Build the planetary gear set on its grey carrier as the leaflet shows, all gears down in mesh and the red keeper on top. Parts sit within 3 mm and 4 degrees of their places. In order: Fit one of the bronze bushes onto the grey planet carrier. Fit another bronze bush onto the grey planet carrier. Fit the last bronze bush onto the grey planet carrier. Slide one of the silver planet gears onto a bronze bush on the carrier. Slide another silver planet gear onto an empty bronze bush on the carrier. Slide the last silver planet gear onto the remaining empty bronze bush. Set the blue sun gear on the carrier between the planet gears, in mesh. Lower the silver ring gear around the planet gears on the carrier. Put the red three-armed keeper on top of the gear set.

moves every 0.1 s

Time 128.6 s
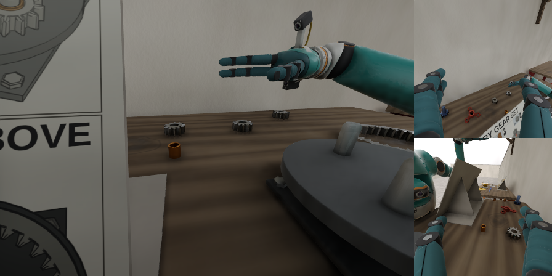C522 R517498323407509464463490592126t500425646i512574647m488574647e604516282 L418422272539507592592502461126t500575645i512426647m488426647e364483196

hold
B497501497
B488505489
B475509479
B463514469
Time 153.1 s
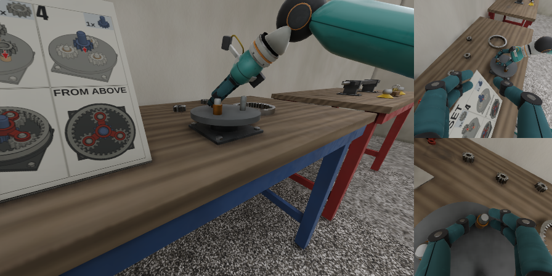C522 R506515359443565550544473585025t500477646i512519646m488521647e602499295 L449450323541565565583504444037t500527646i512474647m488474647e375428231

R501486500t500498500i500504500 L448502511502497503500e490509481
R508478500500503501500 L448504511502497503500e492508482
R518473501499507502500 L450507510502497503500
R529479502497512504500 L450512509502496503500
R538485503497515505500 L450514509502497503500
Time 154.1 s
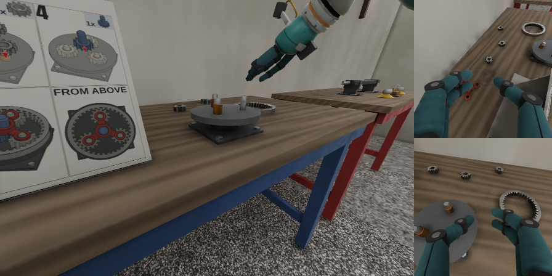C522 R536500362458563565578488562030t500475646i512523646m488523647e618489285 L395465332528563572587515453038t500528646i512473647m488473647e368439217

R542491503496517506500 L456530506502498502500
R539492503497515505500 L458531505501498502500
R535493503497514504500 L459532505501498502500
R525494503498510503500 L459532505501498502500
R515496502499506502500 L459532505501498502500e500504507
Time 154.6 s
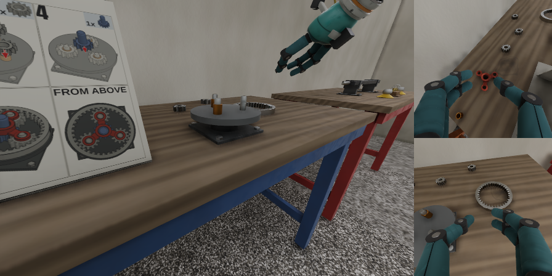C522 R556495364471564571592498539030t500475646i512523646m488523647e626485277 L372482335523562575588519457038t500528646i512473647m488473647e367443217

R507499501499503501500 L458532505501498502500
L459531505502498502500
R500500500 L459534504502498502500
L460533505502498502500
R500500500 L462536505501498502500
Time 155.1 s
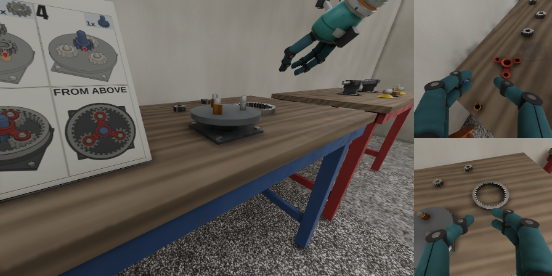C522 R558495364472564571593500537030t500475646i512523646m488523647e626485277 L349499337518561577589523461038t500528646i512473647m488473647e367449225

Re500499500 L467539505501498502500e499529519
L477540503e498538512
L485540501e498542507
L491532499e500531502
L496522499e501520499
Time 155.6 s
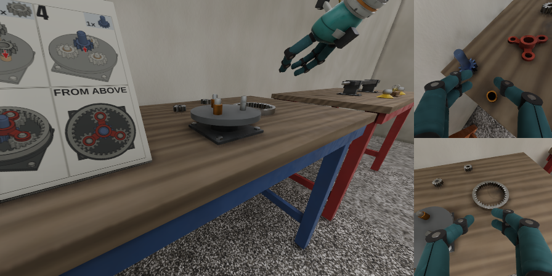C522 R558495364472564571593500537030t500475646i512523646m488523647e626485276 L338520339516561578589525462038t500528646i512473647m488473647e366467231

L499509500e500510500
hold
hold
hold
L502501496
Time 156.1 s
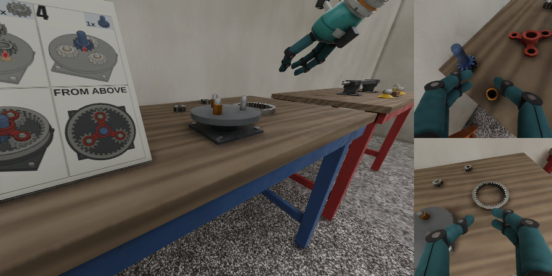C522 R558495364472564571593500537030t500475646i512523646m488523647e626485276 L338522339516561578589525462038t500528646i512473647m488473647e366470231

L504503491
L504507489500499501500
L504511490t500495500i500505500m500505500
L503513494t500489500i500512500m500512500
L500511498t500496499i500503499m500503499
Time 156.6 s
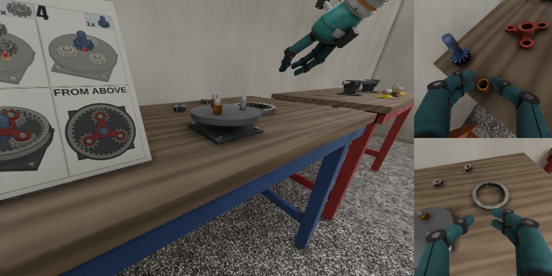C522 R558495364472564571593500537030t500475646i512523646m488523647e626485276 L339527334514561578589526463025t500522646i512479647m488479647e365470226

L500507500t500497500i500503500m500503500
Lt500499500i500501500m500502500
Lt500495499i500505499m500505499
Lt500497500i500503500m500503500
L500500500
Lt500497499i500502499m500503499
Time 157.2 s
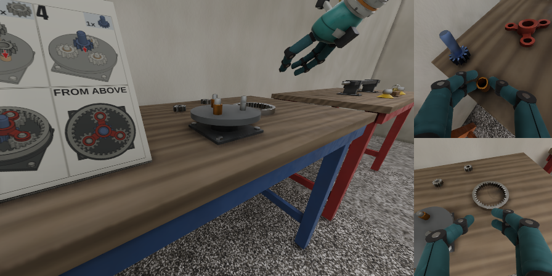C522 R558495364472564571593500537030t500475646i512523646m488523647e626485276 L339528334515561578589526463019t500518645i512482646m488482647e365471226

Lt500496499i500503499m500504499
hold
hold
L500493500e499502498
L501485500m500504499e499499494
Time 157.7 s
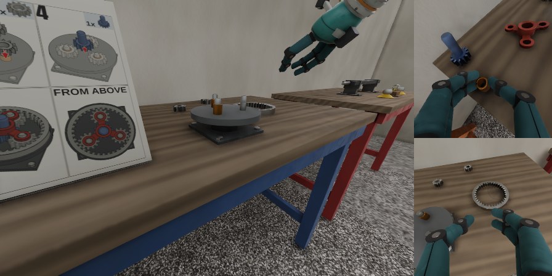C522 R558495364472564571593500537030t500475646i512523646m488523647e626485276 L340526334515561578589526463016t500517645i512485645m488483647e365472225

L508474500501503499500
L516464501501507499500
L525458502501510499500
L531457503502512499500
L533458503502513498500
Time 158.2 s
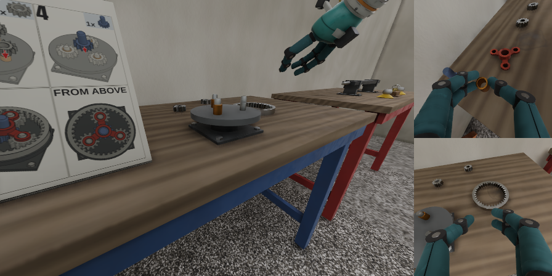C522 R558495364472564571593500537030t500475646i512523646m488523647e626485276 L352506335528559576583526450016t500517645i512485645m488483647e364465222

L533458503502513498500
L533457504502513498500
L534457504502513498500
L535459505502512498500
L537461506502511499500
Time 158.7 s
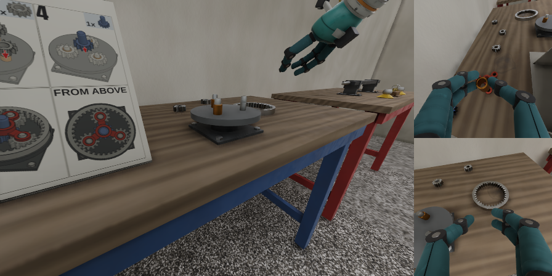C522 R558495364472564571593500537030t500475646i512523646m488523647e626485276 L371483337546555570570526433016t500517645i512485645m488483647e365460225

L539464509502509499500e504491512
L541467511501508499500e505491515
L544470513501507498500
L545476515501505498500
L546476517
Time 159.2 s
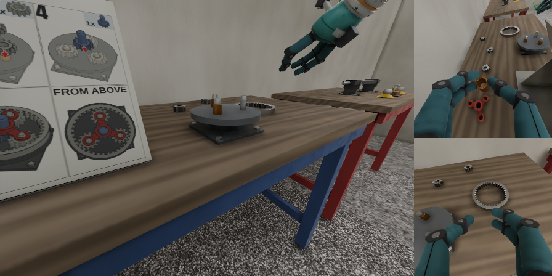C522 R558495364472564571593500537030t500475646i512523646m488523647e626485276 L394467344556552565562526426016t500517645i512485645m488483647e368456233

L548481519
L549485521501499499500
L548489522501498499500
L548492523501497500500e513492525
L549494524501496500500
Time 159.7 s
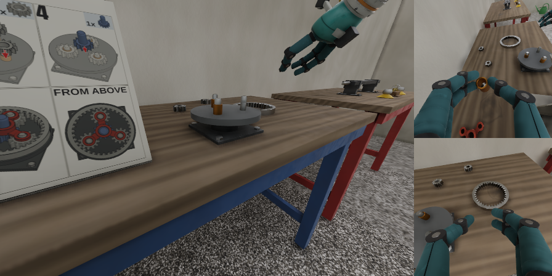C522 R558495364472564571593499537030t500475646i512523646m488523647e626485276 L420460356554551567564526428016t500517645i512485645m488483647e373454246

L549494524501495500500
L549496524500495500500
L550496522500495500500
L551499519500495500500
L552502515500495500500
